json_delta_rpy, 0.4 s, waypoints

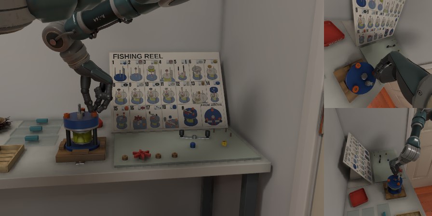R 491 -253 139, -3 9 -100, 48 -87 -9, 0, tips 15 37 125, 19 49 124, 4 56 126, -10 40 66, -21 39 59. Base. Camera -369 -320 361, 96 -14 -26, -14 -99 1

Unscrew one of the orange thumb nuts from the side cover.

{"arm": {"position": {"x": -2.8, "y": 1.8, "z": -0.9}, "rotation": {"roll": 0.3, "pitch": -2.7, "yaw": 28.2}, "thumb": {"thumb_x": -0.4, "thumb_y": 1.5, "thumb_z": -0.5}, "index": {"index_x": 0.0, "index_y": -0.2, "index_z": 0.0}, "middle": {"middle_x": 0.0, "middle_y": -0.1, "middle_z": 0.0}, "ring": {"ring_x": -0.1, "ring_y": 0.5, "ring_z": -0.2}, "little": {"little_x": 0.2, "little_y": 0.0, "little_z": 0.0}}, "base": {"forward": 0.0, "left": -0.1, "turn_left": 0.0}}
